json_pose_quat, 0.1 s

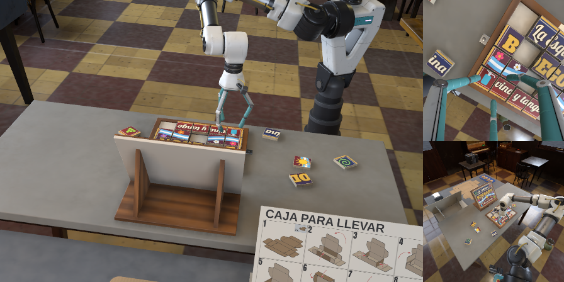R 195 -588 51, 0 0 -100, -48 -88 0, 72, tips 0 -42 199, 37 21 199, -37 22 199. Base. Camera 1506 -1296 936, -75 37 -54, 41 91 6
{"arm": {"position": [0.195, -0.588, 0.051], "rotation": [0.001, -0.969, 0.246, 0.000], "gripper": 0.072, "thumb": [0.000, -0.042, 0.199], "index": [0.037, 0.021, 0.199], "middle": [-0.037, 0.022, 0.199]}, "base": [0.000, 0.000, 0.000]}

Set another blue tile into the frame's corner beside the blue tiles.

{"arm": {"position": [0.246, -0.533, 0.061], "rotation": [0.001, -0.982, 0.190, 0.001], "index": [0.038, 0.022, 0.199], "middle": [-0.037, 0.021, 0.199]}}
